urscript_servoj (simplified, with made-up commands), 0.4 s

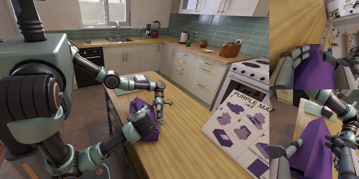R joints -5 -2 126 55 -94 5, 417 -37 998, 24 83 -50, 91 -1 41, 61, tips 0 -40 146, 12 37 147, -12 38 147. L joints 48 -13 34 52 -99 64, 536 -83 933, -38 -80 -46, -39 -31 87, 24, tips 0 21 146, 12 -20 147, -12 -21 146. Torso joints 753. Base. Camera 205 -537 1473, 30 80 -52, 94 -34 3
right: servoj([-0.0820, -0.0384, 2.1944, 0.9517, -1.6434, 0.0904])
right: rq_move(132)
right: set_thumb([0.000, -0.040, 0.146])
right: set_index([0.012, 0.037, 0.147])
right: set_middle([-0.012, 0.038, 0.147])
left: servoj([0.8306, -0.2239, 0.5933, 0.9028, -1.7339, 1.1083])
left: rq_move(206)
left: set_thumb([0.000, 0.021, 0.146])
left: set_index([0.012, -0.020, 0.147])
left: set_middle([-0.012, -0.021, 0.146])
set_torso([0.753])
set_base([0.000, 0.000, 0.0000])

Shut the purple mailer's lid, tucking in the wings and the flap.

right: servoj([-0.1010, -0.0163, 2.1791, 0.9457, -1.5776, 0.1424])
right: rq_move(139)
right: set_thumb([0.000, -0.036, 0.145])
right: set_index([0.012, 0.038, 0.147])
left: servoj([0.8313, -0.2239, 0.5901, 0.9029, -1.7338, 1.1089])
left: rq_move(207)
left: set_middle([-0.012, -0.019, 0.147])
set_base([0.000, 0.000, -0.0001])
